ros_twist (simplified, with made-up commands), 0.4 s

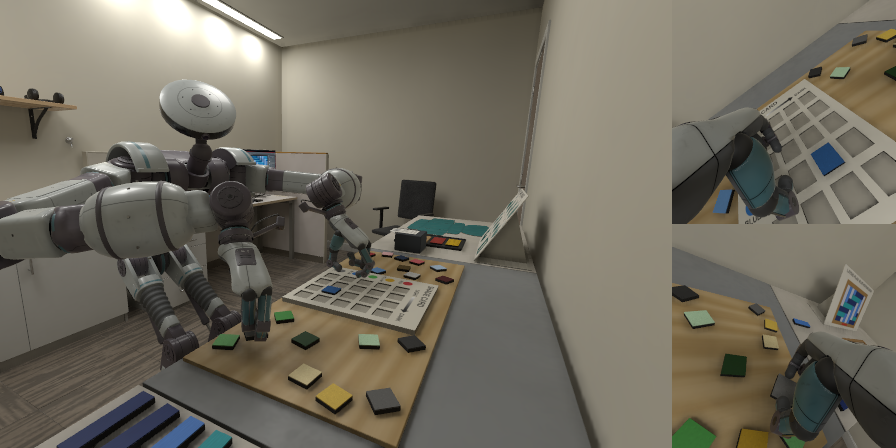R 798 -333 46, 0 0 -100, 83 -55 0, 19, tips 24 31 134, 26 85 135, 8 56 79. L 778 38 51, -6 -1 -100, -100 -7 7, 26, tips 24 -26 133, 25 -91 136, 9 -54 93. Base. Camera 1230 -721 368, -54 82 -19, 83 55 3

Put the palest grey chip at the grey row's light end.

right_twist: {linear: {x: -0.056, y: 0.206, z: 0.010}, angular: {x: 0.01, y: 0.01, z: 0.40}}
right_gripper: {position: 0.004}
right_thumb: {thumb_x: 0.000, thumb_y: 0.000, thumb_z: 0.000}
right_index: {index_x: 0.000, index_y: 0.000, index_z: 0.000}
right_middle: {middle_x: 0.000, middle_y: 0.000, middle_z: 0.000}
left_twist: {linear: {x: 0.111, y: 0.193, z: -0.001}, angular: {x: 0.01, y: -0.05, z: -0.12}}
left_gripper: {position: 0.026}
left_thumb: {thumb_x: 0.000, thumb_y: 0.000, thumb_z: 0.000}
left_index: {index_x: 0.000, index_y: 0.000, index_z: 0.000}
left_middle: {middle_x: 0.000, middle_y: 0.000, middle_z: 0.000}
cmd_vel: {linear: {x: 0.000, y: 0.000}, angular: {z: 0.000}}
